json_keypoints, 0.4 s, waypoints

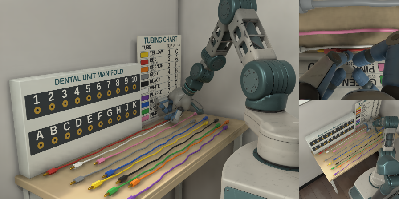R 609 -312 844, 62 0 -79, 56 71 44, 3, tips 0 -1 158, 21 0 125, 0 21 124, -21 0 125. Camera -70 745 1212, 58 -79 -23, -81 -59 -1
{"arm": {"points": [534.5, -311.4, 938.4, 602.1, -319.6, 838.9, 614.9, -303.4, 849.0], "thumb": [0.0, -1.0, 158.3], "index": [20.9, 0.0, 124.6], "middle": [0.0, 21.0, 124.3], "ring": [-20.9, 0.0, 124.6]}}

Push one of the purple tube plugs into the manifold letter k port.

{"arm": {"points": [528.7, -305.3, 948.5, 596.6, -313.2, 849.2, 608.9, -297.6, 858.9], "thumb": [0.0, -0.8, 158.3], "index": [21.5, 0.0, 125.1], "middle": [0.0, 21.5, 124.8], "ring": [-21.5, 0.0, 125.1]}}
